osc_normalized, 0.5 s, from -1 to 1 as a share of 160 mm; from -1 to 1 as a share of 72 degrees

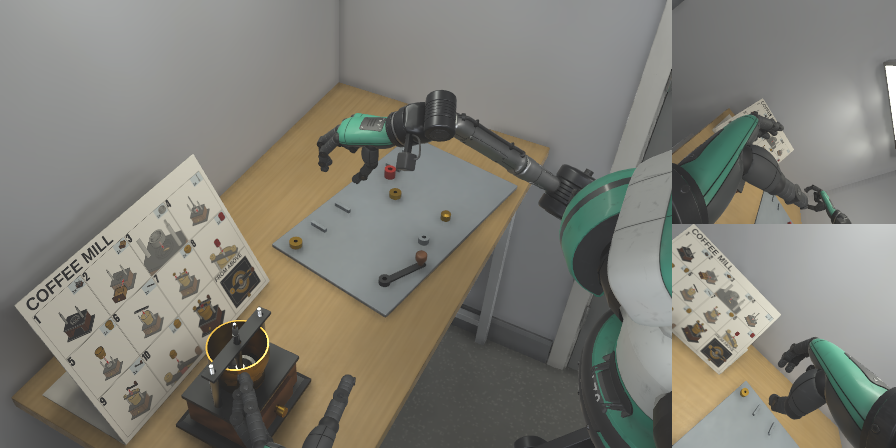R 449 -479 273, 28 -17 -94, 90 -28 32, 43, tips 15 18 124, 23 76 125, 6 75 125, -10 40 66, -22 40 59. L 498 56 396, -4 -98 17, -99 7 12, 96, tips 15 12 123, 21 -106 124, 4 -106 125, -13 -107 122, -28 -104 102. Base. Camera 448 534 1096, 1 -73 -69, -100 -1 0

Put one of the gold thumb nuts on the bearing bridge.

[-0.306, -0.599, -0.310, -0.050, 0.044, 0.031, 0.11, 0.000, 0.000, 0.000, 0.000, 0.000, 0.000, 0.000, 0.000, 0.000, 0.000, 0.000, 0.000, 0.000, 0.000, 0.000, 0.000, 0.000, 0.000, 0.000, 0.000, 0.000, -1.00, 0.000, 0.000, 0.000, 0.000, 0.000, 0.000, 0.000, 0.000, 0.000, 0.000, 0.000, 0.000, 0.000, 0.000, 0.000, 0.000, 0.000, 0.000]
